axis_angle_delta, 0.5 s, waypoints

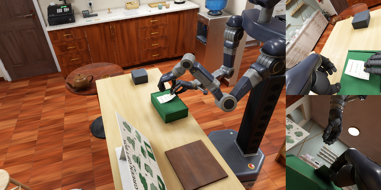R 547 30 106, 86 22 -47, 46 12 88, 0, tips 15 40 123, 20 51 125, 5 50 125, -12 45 121, -28 49 109. L 596 109 203, -1 0 -100, -86 51 1, 30, tips 15 -25 124, 21 -69 126, 4 -69 126, -12 -70 122, -27 -72 109. Base. Camera 789 1099 914, -3 -80 -60, -99 10 -7

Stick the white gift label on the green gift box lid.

right position: -0.2 -0.2 -0.8; gripper: 0.0; thumb: 0.0 1.2 -0.5; index: 0.0 -0.9 -0.3; middle: 0.0 -0.6 -0.3; ring: 0.0 0.0 0.0; little: 0.0 0.0 0.0
left position: -0.1 -0.1 -0.1; rotation: 0.71 0.27 0.65 0.2; gripper: 3.0; thumb: 0.0 0.0 0.0; index: 0.0 0.0 0.0; ring: 0.0 0.1 0.0; little: 0.0 0.0 0.0
base: 0.0 0.0 0.0
